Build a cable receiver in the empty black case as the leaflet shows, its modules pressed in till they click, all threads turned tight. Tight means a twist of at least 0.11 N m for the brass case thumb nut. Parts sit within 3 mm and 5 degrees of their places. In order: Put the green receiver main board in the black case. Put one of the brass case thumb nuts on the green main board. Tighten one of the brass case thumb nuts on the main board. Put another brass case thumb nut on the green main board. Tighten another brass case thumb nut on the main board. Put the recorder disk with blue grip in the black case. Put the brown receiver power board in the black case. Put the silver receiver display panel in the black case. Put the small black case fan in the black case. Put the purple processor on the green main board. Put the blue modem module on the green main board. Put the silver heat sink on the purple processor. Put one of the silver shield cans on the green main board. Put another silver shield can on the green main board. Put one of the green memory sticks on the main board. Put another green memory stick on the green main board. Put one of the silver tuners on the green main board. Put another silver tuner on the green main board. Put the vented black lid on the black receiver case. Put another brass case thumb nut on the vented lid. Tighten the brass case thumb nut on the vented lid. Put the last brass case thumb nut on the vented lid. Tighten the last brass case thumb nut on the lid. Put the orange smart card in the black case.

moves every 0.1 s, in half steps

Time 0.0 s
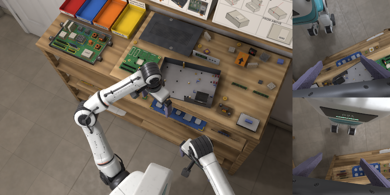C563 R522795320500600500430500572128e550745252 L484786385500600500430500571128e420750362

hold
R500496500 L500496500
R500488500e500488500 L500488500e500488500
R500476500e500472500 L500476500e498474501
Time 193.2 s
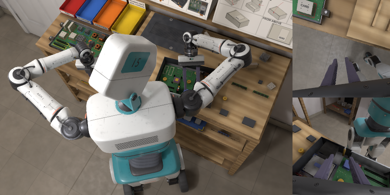C563 R527844433496569428400500505052e576770431 L401837451500600499600500493026e344751405

R504496505500536500500
R502498506497536500500
R502498506498536501500
R504496505500536500500
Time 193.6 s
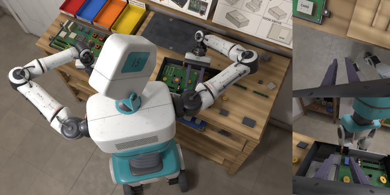C563 R528843434476568431405499533052e583771423 L401837451500600499600500493026e344751405

R504496507500536500500
R502496509498536501500
R504498507498536501500
R504498507498536501500
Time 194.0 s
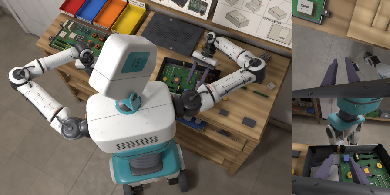C563 R528842436457568440418499558052e588772414 L401837451500600499600500493026e344751405

R505498509500538500500
R505496509499538498500
R505496509498536501500
R506498510498536501500e518514447
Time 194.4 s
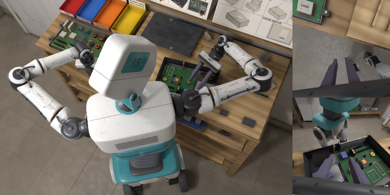C563 R530842438441567454438500579052e593773403 L401837451500600499600500493026e344751405

R506498510500536500500e515516444
R505496512500536500500e512512444
R506494510498536501500e508508442
R508496512498538501500e505516442
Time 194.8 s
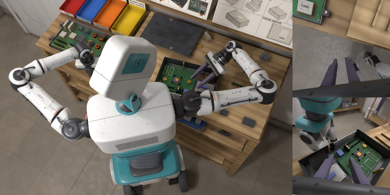C563 R531841440431567473463500593052e596776390 L401837451500600500600500493026e344752405

R509498513501538502500e506514439
R508498512501536502500e503510442
R509498511498536501500e500512442
R510496512498536501500e498510440
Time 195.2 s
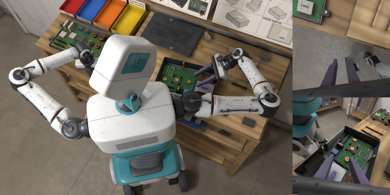C563 R533840443425566494491500600052e597779377 L401837451500600499600500493026e344752405

R510498512500536500500e495508443
R510498512500536500500
R512496514501538502500
R513496512501538502500
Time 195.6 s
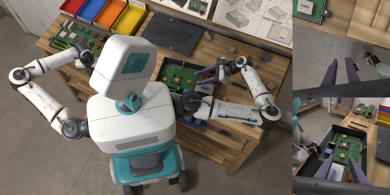C563 R536839446426566515520500598052e595780364 L401837451500600499600500493026e344752405

R512496511500536503500
R513498512498536501500
R513498512500536500500e484504451
R513496512501536502500
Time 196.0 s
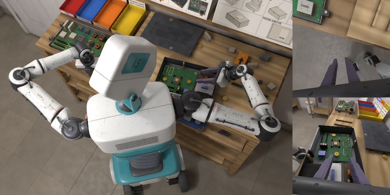C563 R538839449433565536547500588052e592780353 L401837451500600499600500493026e344752405

R515496511501536502500
R516496510500538500500
R516498510500538500500
R516498510501536502500
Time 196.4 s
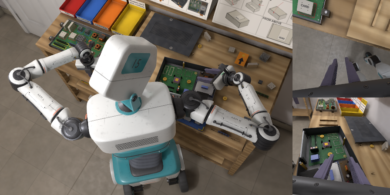C563 R542838451446564554570500571052e588777343 L401837451500600499600500493026e344752405

R522498513501536502500e486480472
R529498515500536500500e490472482
R536498517500536500500e495464491
R545498519500538500500e498454501
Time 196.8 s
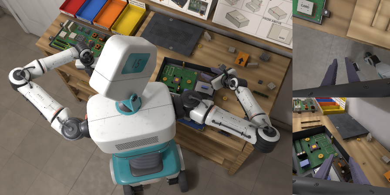C563 R549838454463564567587500549052e586771339 L401837451500600500600500493026e344752405

R557500522500538500500
R564502524501536502500e506454519
R565500526501536502500e504488507
R566500524500538500500e499540490
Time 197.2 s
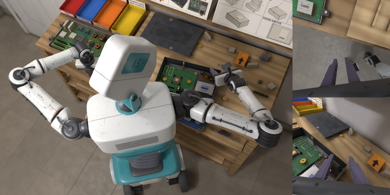C563 R563838460482564575597501523052e587763342 L401837451500600499600500493026e344752405

R571498523502538499500e494578478
R573498524503540500500e491584484
R571500523501540502500e496576501
R571500523500538500500e499568511
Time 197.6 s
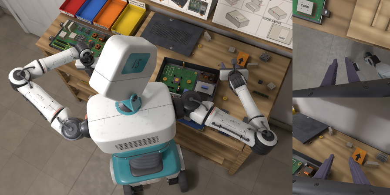C563 R579838465505563578600501493052e586780339 L401837451500600499600500493026e344752405

R569500522499538498500
R568500520502538499500
R569500522502538499500
R568500520500536500500
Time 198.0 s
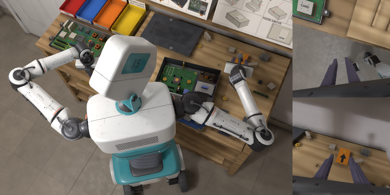C563 R594838470527562573594501465052e587791345 L401837451500600500600500493026e344752405

R570500519500536500500
R568500518502538499500
R572504522502536499500e515514553
R583514526500530500500e515508556
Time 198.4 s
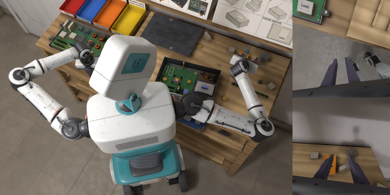C563 R610838475546562564581501441052e590795356 L401837451500600500600500493026e344752405

R590526530499522498500e515498551
R590534533e513492542
R573538529500502500500
R547536523
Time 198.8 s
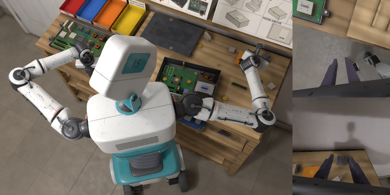C563 R628846481551562560576500435052e593793366 L401837451500600499600500493026e344752405

R523524514
R507510505
R500502500
hold
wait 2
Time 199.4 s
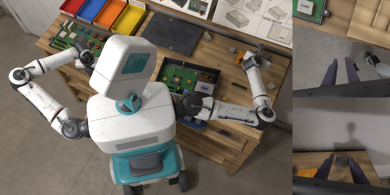C563 R630848483551562560576500435052e594793368 L401837451500600499600500493026e344752405

hold
R497500500
hold
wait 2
R508510506
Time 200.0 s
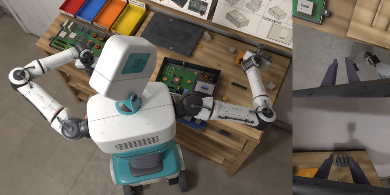C563 R630848483551562560576500435052e594793368 L401837451500600499600500493026e344752405

R516522512502500499500
R519528515
R513526515
R508514509
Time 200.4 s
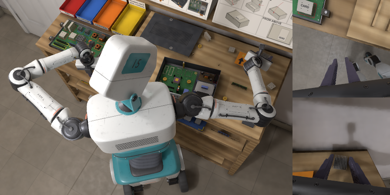C563 R633854486551561560576500435052e594792373 L401837451500600499600500493026e344752405

R503504503
hold
R500500500499500498460
R500500500499500498460
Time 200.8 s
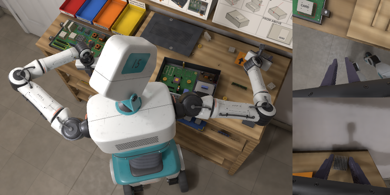C563 R634854486551561560576500435052e594792373 L401837451500600499600500493026e344752405

R500500500500500500460
R499500498500500500460
hold
R500500500
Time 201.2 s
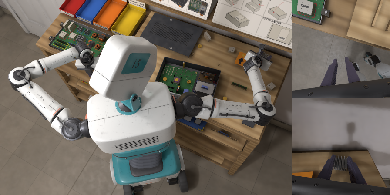C563 R633854486551561560576499435041e594792373 L401837451500600499600500493026e344752405

R502498499
R498484494500506500500
R494466487501512502500
R482450476500514500500e502484485
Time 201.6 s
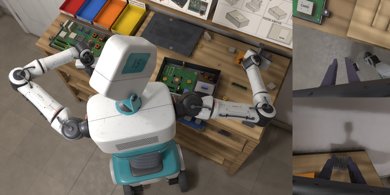C563 R632849484555561557572500431041e594792372 L401837451500600499600500493026e344752405

R468446467500512500500e504472478
R456462474500492500500e498486462
R450482485500472500500e491502447
R448492489500464500500
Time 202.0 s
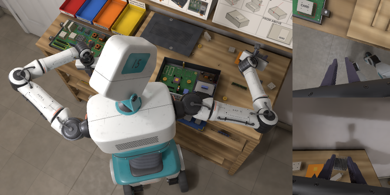C563 R622842479548561562579500439041e594789364 L401837451500600499600500493026e344752405

R448494489500462500500
R448494489500462500500
R445494489500462500500
R445494489500462500500
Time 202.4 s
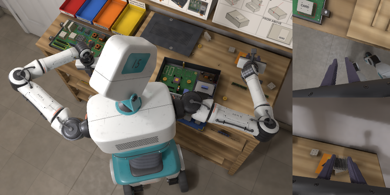C563 R610841476528562574593500464041e592785354 L401837451500600499600500493026e344752405

R447494488500462500500
R446494486500462500500
R447494485500462500500e500430494 Le500500500
R457496487500470500500e500438500
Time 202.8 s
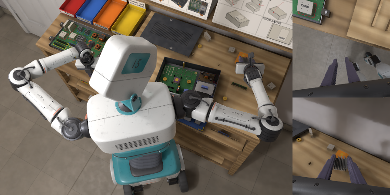C563 R599839473507561579600499492041e591772350 L401837451500600499600500493026e344752405

R467496492500476500500e502436514
R469498492498478501500
R470498489500478500500e497488500
R460494487500472500500e493542474
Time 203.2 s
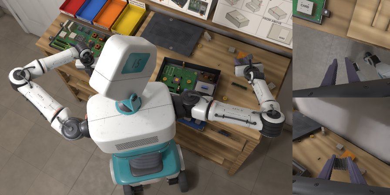C563 R592839471493562578600499509041e591763351 L401837451500600499600500493026e344752405

R446494483500464500500e491566465
R442494482501460502500
R443494483501460502500
R445492482500460500500
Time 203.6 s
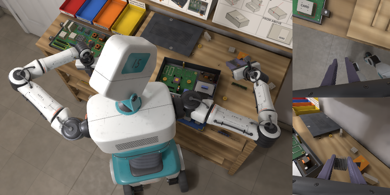C563 R580837467470561573593500538041e589776345 L401837451500600499600500493026e344752405

R446494481499460498500
R448494479500462500500
R448494479500462500500
R448494479500462500500
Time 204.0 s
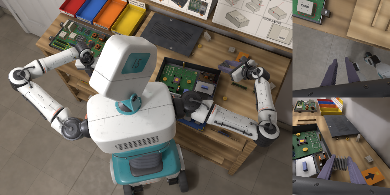C563 R568836462450561561577499563041e590781347 L401837451500600499600500493026e344752405

R449494478500462500500e507514520
R449494478500464500500
R449494478500464500500
R451494477497462500500
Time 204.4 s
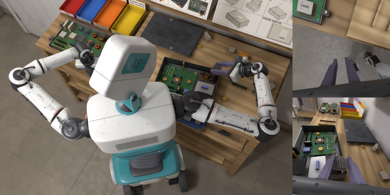C563 R556834457435561545556500583041e592782352 L401837451500600499600500493026e344752405

R451496477497462500500
R451496477500462500500
R452496478501462502500
R453496480500462500500e510504545
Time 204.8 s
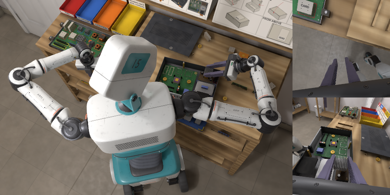C563 R545833452425561523530500596041e594781361 L401837451500600499600500493026e344752405

R452498481500462500500e509502547
R453500483500464500500
R454502484498464501500
R454502484500462500500
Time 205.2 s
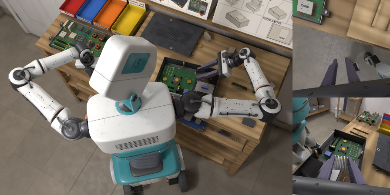C563 R535833448421561501501500600041e596780372 L401837451500600499600500493026e344752405

R454502484500462500500
R454502484500464500500
R457502484500464500500
R457502484500462500500
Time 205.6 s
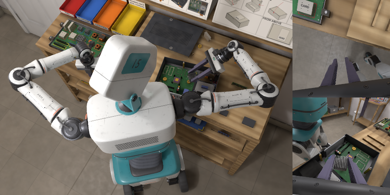C563 R525834445424562478472500596041e596777387 L401837451500600499600500493026e344752405

R457502484500462500500
R457502484500464500500
R458500486500464500500
R458500486500464500500
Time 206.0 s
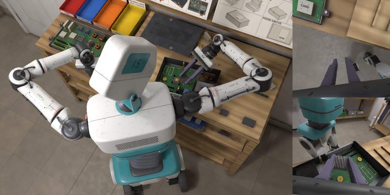C563 R515834441434562457446500584041e593773403 L401837451500600499600500493026e344752405

R460502484500462500500
R461502486500462500500
R460502487500464500500e458484574
R461502486500464500500e452484573
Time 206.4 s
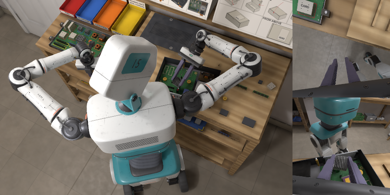C563 R506835438449561439423500564041e585770420 L401837451500600499600500493026e344752405

R465502493500464500500
R473506502500464500500
R490514522501466502500
R519528555501472502500
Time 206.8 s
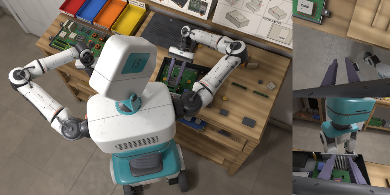C563 R502837441467561428409500541041e573769435 L401837451500600499600500493026e344752405

R533534569502482499500
R529534552502490499500
R518528527502494499500
R508516509
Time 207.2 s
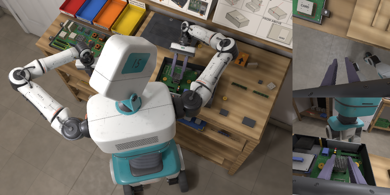C563 R508844451473562426406500534041e564773442 L401837451500600499600500493026e344752405

hold
R500500500
hold
hold
R499508498498500501500e495498504
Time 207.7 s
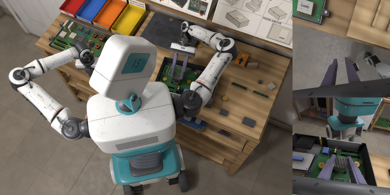C563 R508844451473562426406500534041e564773442 L401837451500600499600500493026e344752405

R497516497
R497516497500498503500
R500516497
R502518499
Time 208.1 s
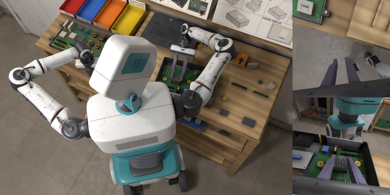C563 R507848450473561425406499534041e562774443 L401837451500600499600500493026e344752405

R500522497
R500526497
R502534496
R500540494
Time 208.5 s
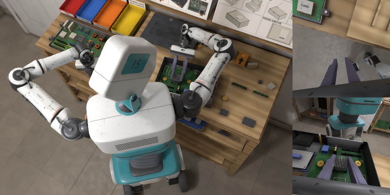C563 R508848450473560424406499533041e562775444 L401837450500600500600500493026e344752405

R500542494
R500540494
hold
hold
R500520497
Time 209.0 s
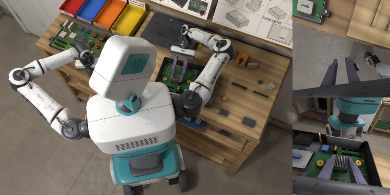C563 R507849450473559424406499533041e561776444 L401837450500600500600500493026e344752405

R500510500
R501502502
R500498503
R500496503
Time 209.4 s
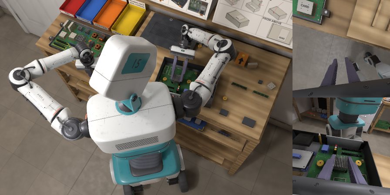C563 R507849450473559424406499533041e562776444 L401837451500600499600500493026e344752405

R500496503506500498500
hold
hold
R501496502502500499510
hold
